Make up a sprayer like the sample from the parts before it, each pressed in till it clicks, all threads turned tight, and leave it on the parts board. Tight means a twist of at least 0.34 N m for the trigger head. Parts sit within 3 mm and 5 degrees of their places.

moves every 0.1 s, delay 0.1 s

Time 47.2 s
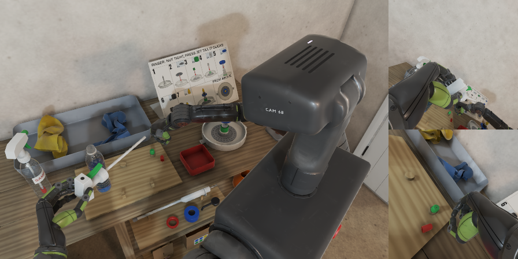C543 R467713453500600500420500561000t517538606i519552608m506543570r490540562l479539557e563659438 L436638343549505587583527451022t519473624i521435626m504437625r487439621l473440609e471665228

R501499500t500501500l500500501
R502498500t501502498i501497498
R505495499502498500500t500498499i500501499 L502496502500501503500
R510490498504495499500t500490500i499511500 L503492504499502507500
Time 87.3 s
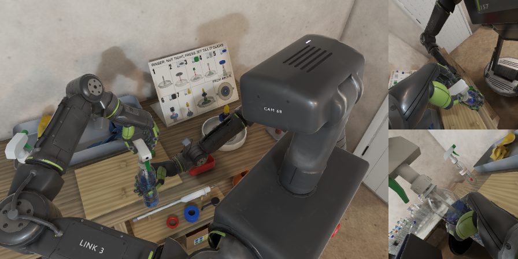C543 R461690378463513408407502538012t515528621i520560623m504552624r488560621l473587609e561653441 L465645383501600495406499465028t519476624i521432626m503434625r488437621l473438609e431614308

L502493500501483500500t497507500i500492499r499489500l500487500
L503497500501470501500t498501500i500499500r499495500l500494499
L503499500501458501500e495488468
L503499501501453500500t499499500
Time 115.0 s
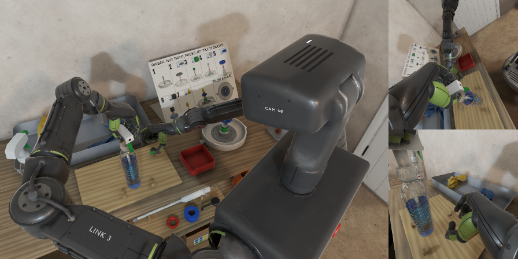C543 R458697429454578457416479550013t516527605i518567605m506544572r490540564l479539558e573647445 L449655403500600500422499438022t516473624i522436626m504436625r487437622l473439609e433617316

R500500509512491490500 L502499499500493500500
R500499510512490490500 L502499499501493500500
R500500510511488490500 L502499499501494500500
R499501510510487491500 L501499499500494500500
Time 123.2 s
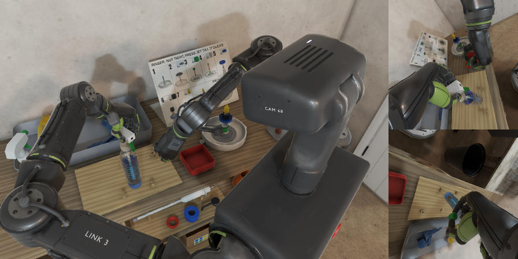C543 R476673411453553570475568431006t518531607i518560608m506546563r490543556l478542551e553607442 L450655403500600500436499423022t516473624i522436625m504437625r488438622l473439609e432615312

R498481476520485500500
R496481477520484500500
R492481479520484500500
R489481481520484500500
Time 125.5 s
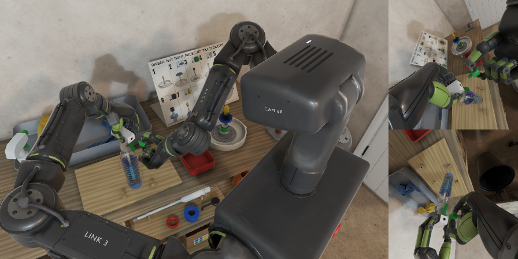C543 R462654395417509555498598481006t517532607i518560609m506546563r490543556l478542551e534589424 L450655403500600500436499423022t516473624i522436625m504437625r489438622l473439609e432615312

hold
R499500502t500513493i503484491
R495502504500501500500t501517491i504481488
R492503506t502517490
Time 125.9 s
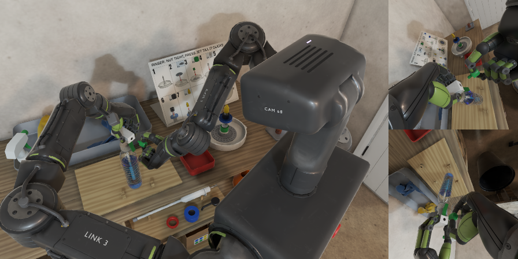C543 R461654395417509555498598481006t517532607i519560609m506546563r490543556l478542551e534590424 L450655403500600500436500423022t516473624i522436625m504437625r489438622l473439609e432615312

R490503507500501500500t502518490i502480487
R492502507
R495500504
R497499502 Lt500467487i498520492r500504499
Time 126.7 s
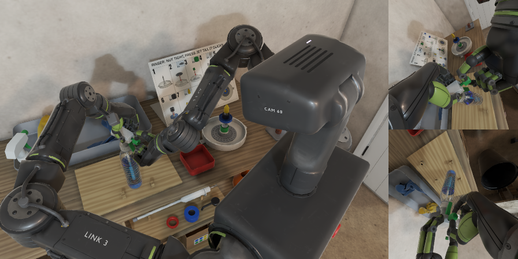C543 R456656399418509557497598479006t516532607i519560609m506546563r490543556l478542551e533592425 L450655403500600500436500423022t516473624i520436625m504437625r488438622l473440609e432615312

R500499501493500505500
R500499501499500501500
R499500501504500497500t504518489
R498500501507500495500
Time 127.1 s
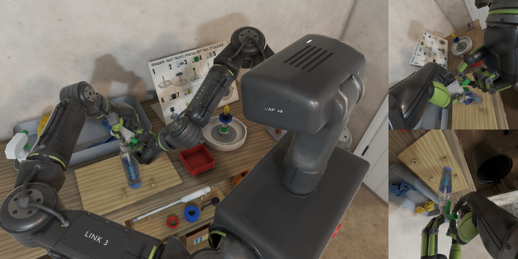C543 R456656399418509556491595471006t516532607i519560609m506546563r490543556l478542551e536594429 L450655403500600500436499423022t516473624i520436625m504437625r488438622l473440609e432615312

R499500501508500494500
R499500502508500494500 Li500519493r500505498
R498500502508500495500
R499500503508500495500
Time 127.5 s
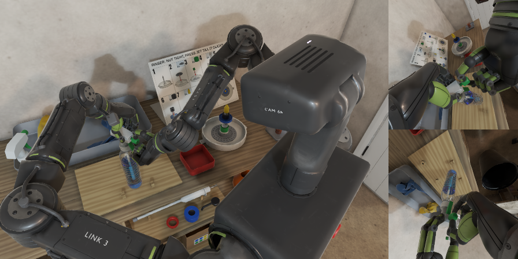C543 R455656399418510556499598482006t516532607i519560609m506546563r490543556l478542551e533592425 L450655403500600500437500423022t515473624i519436625m504437625r488438622l473440609e432615312

R499500503507501495500
R498500503501501498500e497497496
R498500503496500503500
R499500503493500505500
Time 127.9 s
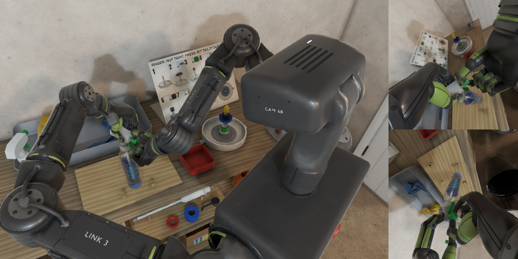C543 R454656400419510557504599489006t516532607i519560609m506546563r490543556l478542551e530589421 L450655403500600500437500423022t515473624i519436625m504437625r487438622l473440609e432615312

R500500503493500505500
R500500503495500503500
R499500502
hold
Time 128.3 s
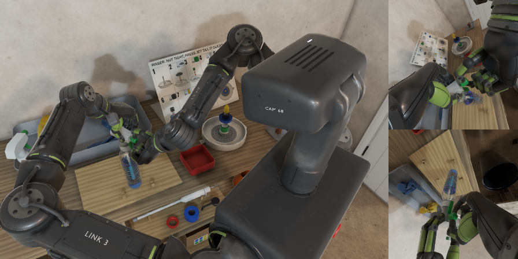C543 R454656400418510556498598481006t516532607i519560609m506546563r490543556l478542551e533591425 L450655403500600500437500423022t515473624i519436625m504437625r487438622l473440609e432615312

hold
Rt503514493i502484491 Lr501504499l500501500
Rt501505498i500494498
Rt500499500i500501500
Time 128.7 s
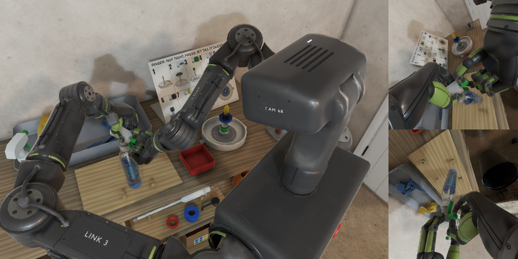C543 R454656400418510556498598480006t516532607i519560609m506546563r490543556l478542551e533591425 L450655403500600500437500423022t515473624i519436625m504437625r487438622l473440609e432615312

Rt499496501i499503500
Rt500494501i500505499 Ll501502499
R500499501t499492499i498511499m500499505r500498504l501498503
Rt500494499i498509499m500498507l500499503
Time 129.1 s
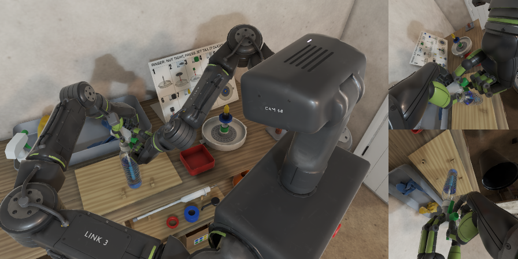C543 R454656401418510556498598480011t516528607i519563609m506546563r490543556l478542551e533592425 L450655403500600500436500423022t515473624i519436625m504437625r488438622l473440609e432615312

Rt501498499i499505499m500498507r500498507l501498505
R502499499i499500499m500500506r500500504l500499502
R506499496m500500505r500500504l500500502
R511499492r500500502l500500502
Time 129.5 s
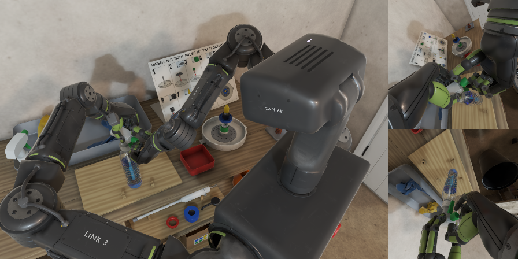C543 R454656401418510556498598480019t517523606i517571608m506543571r490541562l478540556e533592425 L450655403500600500436499423022t515473624i519436625m504437625r488438622l473440608e432615312

R517498488r500500502
R521498486r500500502
R515499491l501500501
R506499497r500499501 Li501519493l499501500
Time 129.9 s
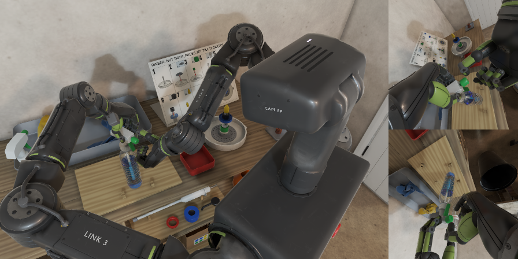C543 R460656396418510556498598480018t517524606i517571607m506543574r490541565l478540558e533590425 L450655403500600500436500423022t515473624i519436625m504437625r488438622l473440608e432615312

Rl500500501
Rt501505500i501495500l500499501
hold
Lt499467487l500502500
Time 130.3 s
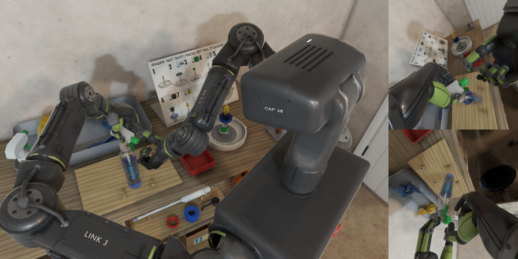C543 R461656396418510556498598480017t517524606i517570607m506543574r490540566l478540559e533590424 L450655403500600500436500423022t516473624i520436625m504437625r488438622l472440609e432615312

Rt500502500i500495500
hold
Rt500501500i500495500
Rt500502500i501495500
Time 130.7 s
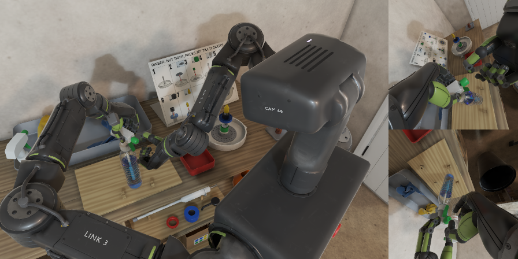C543 R461656396418510556498598480009t518529606i518563608m506543574r490540566l478539559e533590424 L450655403500600500436499423022t515473624i520436625m504437625r488438622l472440609e432615312

Rt500503500i501495500
Rt500504500i501495500
Rt500504500i500495500
Rt500504500i500495500
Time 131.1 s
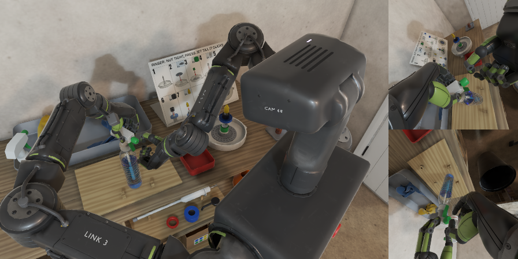C543 R461656396418510556498598480003t518532606i519558608m506543574r490540566l478539559e533590424 L450655403500600500436500423022t515473624i520436625m504437625r488438622l472440609e432615312

Rt500503500i500495500
Rt500503500 Ll501501499
Rt500503500
Rt500503500
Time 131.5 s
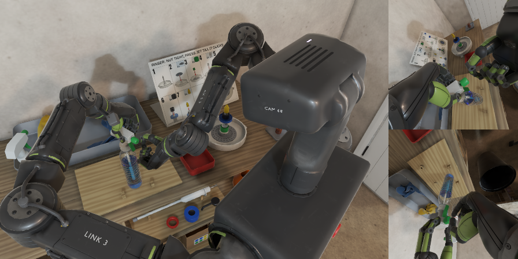C543 R461656396418510556498598480000t518536607i519552608m506543574r490540566l478539559e533590424 L450655403500600500436500423022t515473624i520436625m504437625r488438622l472440609e432615312

Rt500504500i500499500
Rt500505500
Rt500501499i500499499
Rt500502498i501496498m500500499r500500499l501500499
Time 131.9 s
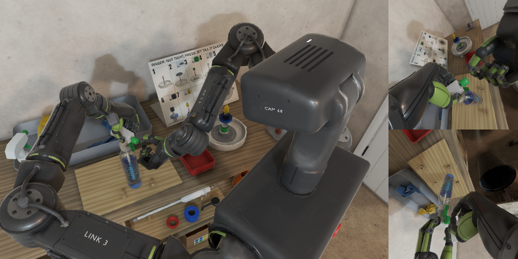C543 R461656396418510556498598480000t518540607i519552609m506543574r490540566l478539559e533590424 L450655403500600500436500423022t515473624i520436625m504437625r488438622l473440608e432615312

Ri501496498m500500497r500500497l501501498
R497500502l501500497
R493500505m500500497r500500497l500500498
R492500506m500500497r500501498l500501498
R493499506r500501498
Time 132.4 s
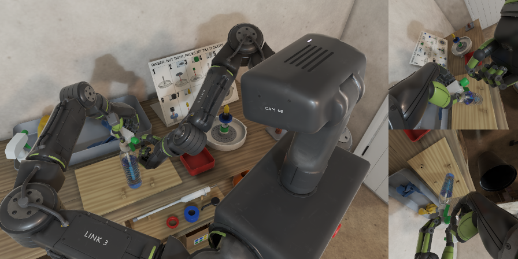C543 R459656397418510556498598480000t517539606i520551608m506543571r490540563l479539557e533591425 L450655403500600500436500423022t515473624i520436625m504437625r488438622l473440608e432615312

R494499505 L502500499
R495499504 L503500498
R495499504t501509496i501492495 L505500497
R495499505t503515492i503487491m500500499r500501498l500500499 L507500497
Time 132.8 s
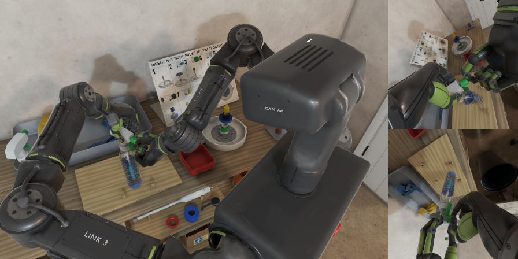C543 R457656398418510556498598480000t517539605i520551607m506543569r490541561l479540555e533591425 L450655403499600500437499423022t514473624i520436625m504437625r488438622l472440609e432615312

R494499506t503518490i503484489m500500497l500500498 L508500496
R494499506r500501497 L509500496
R494499507m500500497r500501497l500501498 L510500495t506465486i501517494m501509497r500506498l501501500
R493499508m500501497l500501498 L510500495
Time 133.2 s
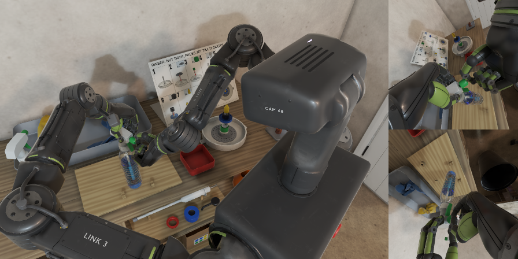C543 R456656398418510556498598480000t517541604i520550606m507544566r490542559l478540554e533592425 L450655403499600500437500422022t512474624i519437625m504437625r488437622l471438609e432615311

Rr500501498
Rl500501499 L510500496
Rm500501499
hold
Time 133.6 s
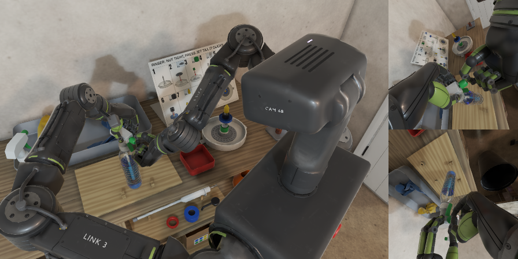C543 R456656398418510556499598480000t517540604i520550606m507545563r490543557l478542552e533592425 L450655403499600501437500422022t511474624i521437625m504437625r487437622l471438609e431615311

hold
R494499506497501504500
R494500505493501506500
R494499505491501507500
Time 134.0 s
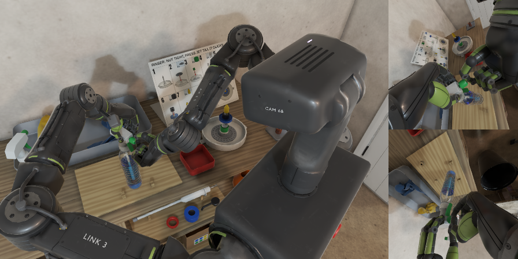C543 R456656398418510556497598478000t517540604i520550606m507545563r490543556l478542551e533592426 L450655402499600501437500422022t511474624i521437625m504437625r487437622l471438609e431615311

R494498506492501506500
R493497506500501501500
R493496506508500495500
R493496506514500491500e488484482
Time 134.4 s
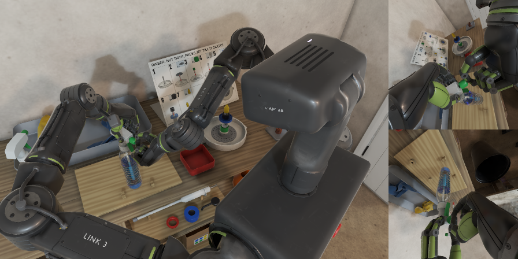C543 R456656398417510556491595470000t517541604i520550606m507545563r490543556l478542551e535595429 L450655403499600501437500422022t511474624i521438625m504437625r487437622l471437609e431615311

R494495507515501490500e487483479
R495496508514501491500
R496497509510501494500
R496498509501501501500
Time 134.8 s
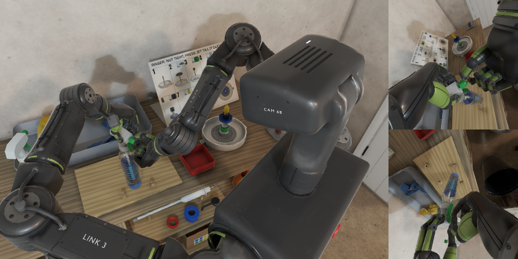C543 R456656398418510557505599489000t517541604i520550606m507545563r490543556l478542551e530589421 L450655402499600501437500422022t511474624i521438625m504437625r487437622l471437609e432615311

R495499509492501507500
R495499509487501510500
R494500508487500510500
R493500507
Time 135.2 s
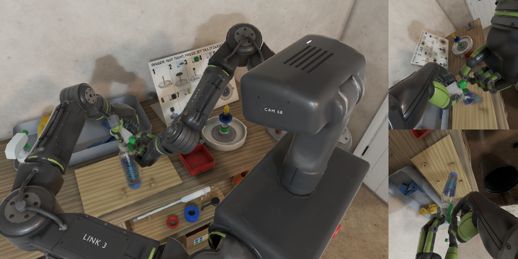C543 R456656399418510556499598481000t516541604i520550606m507545563r490543556l478542551e533591424 L450655402499600501437500422022t511474624i521437625m504437625r487437622l471437609e432615311

R492499506499501502500
R492497505504501499500
R493497506506501497500
R494497507505501497500 L510500496
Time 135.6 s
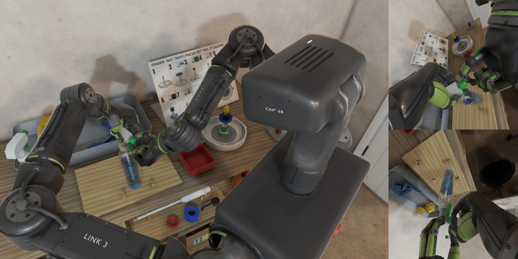C543 R456657398418510556495597476000t516541604i520550606m507545563r490543556l478542551e534592426 L450655403498600501437500422022t510474624i521438625m504437625r487437622l471437609e432615311

R494497507
hold
hold
R497497505 L508500498
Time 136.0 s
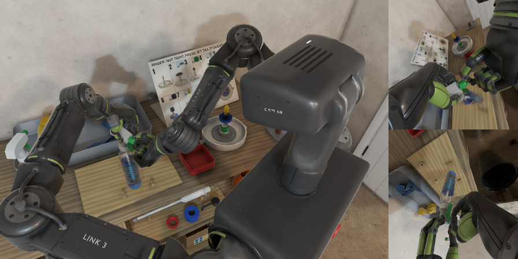C543 R456657398418510556498598480000t516541604i520550606m507545563r490543556l478542551e532591424 L450655402499600501437500422022t510474624i521438625m504437625r487437622l471437609e431615311

R500497503 L505500500
R502497501 L503500501
R504497499 L502500501
R505496498
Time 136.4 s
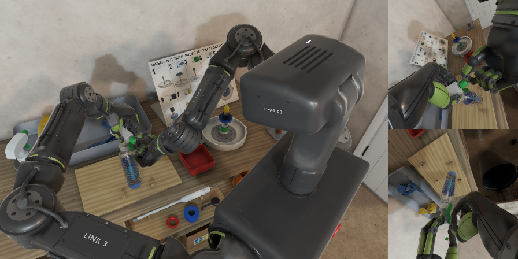C543 R457656399418510557498598481000t516541605i519550607m507545563r490543556l478542551e533591424 L450655403499600500437500423022t513474624i521437625m505437625r487437622l472438609e432615312

R505496498t504517489i504484488
Ri504485488 Lt503465486i499518493l500501500
hold
R501499499
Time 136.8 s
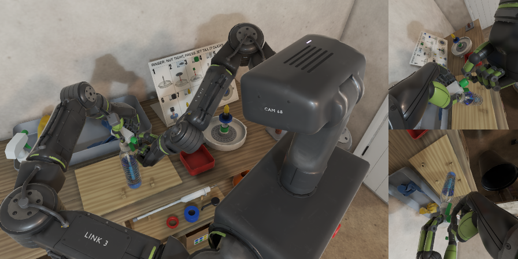C543 R458655398418509557498598481000t516541606i519550608m507545563r490543556l478542551e533590424 L450655403500600500436500423022t514474624i521437625m505437625r487438622l472439609e432615312

Lt502465486
hold
Rt503515491i503486490m500500499r499501498l500500499
Rt503510494i503491493m500501497l500501498 Lt501465486
Rt502505497i502496496r500501498
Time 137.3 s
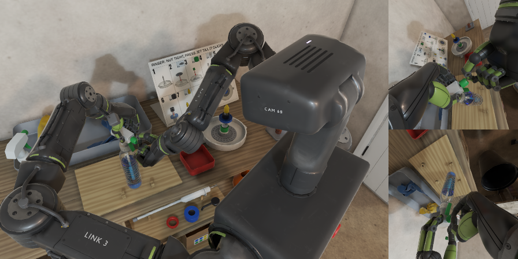C543 R458655398418509557498598481000t516541606i519550608m507545563r490543556l478542551e533590424 L450655403500600500436500423022t514474624i521437625m505437625r487438622l472439609e432615312

Rt501500499i500500499r500501498l500501498
Rt501499499i500500499m500499502r500500501l501499501
R499499500i499500499m500498505r500499503l501498503 Lt500465486l499501500
R497499501m500498506r500498505l501498504
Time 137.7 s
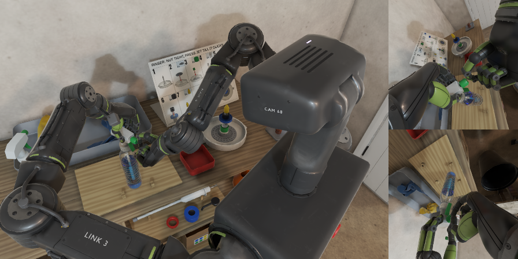C543 R458655398418509557498598481000t517540605i520552607m507546560r490544554l478543549e533590424 L450655403500600500436500423022t514474624i521437625m505437625r487438622l472439609e432615312

R496499502m500499505l501498503
R496499503r500499503l501499502 L502500499
R496499503498500502500t500503499i500498499m500500502l501499502 L504500498
R496498504496500503500t502510496i502491496 L506500498
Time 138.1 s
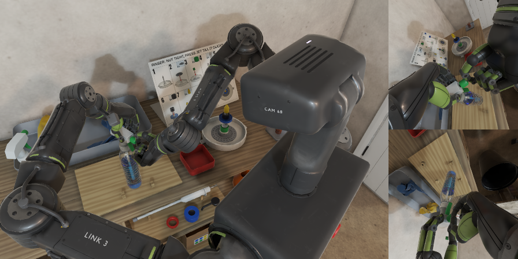C543 R456656398418510557498598481000t517540605i520551606m507544567r490542559l479540553e533591424 L450655403499600500437500423022t513474624i521437625m505437625r487438622l471439609e432615312

R496498505494500505500t503516491i503486491m500500499r500500499l500500499 L508500497
R495498506494500506500t504517491i504485491m500500497r500501498 L510500497t502465486l502503500
R494499507498500502500r500501497l500501498 L510500497
R493499508505500497500m500500497l500501498 L511500496t509464486i499516494r501506498
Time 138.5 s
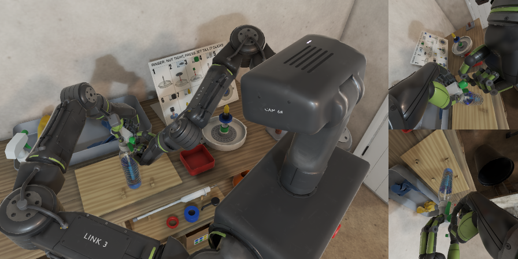C543 R456655398418509556493596473000t517540604i520551605m507544566r490542559l478540553e535593428 L450655403499600500437499422022t510474624i521438625m504437625r487437622l470437610e432615311

R492499508511501493500t503518491i503484491m500501498r500501498 L511499495
R491499508513501492500l500501499 L511499495
R491499508506501497500e494494492
R492498509497501503500t504518491 L512500496
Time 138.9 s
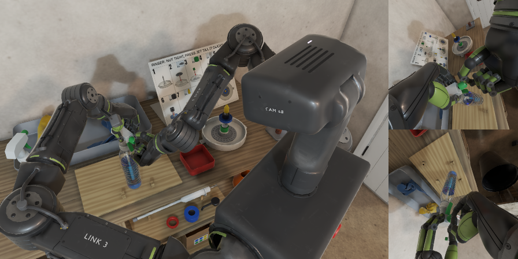C543 R455656399418510556501599484000t517540604i520550605m507545563r490543557l478541552e532590423 L450655403498600501437499422022t508475624i520438625m504437625r487437622l469437610e432615311

R495498509495501504500
hold
hold
R493499507
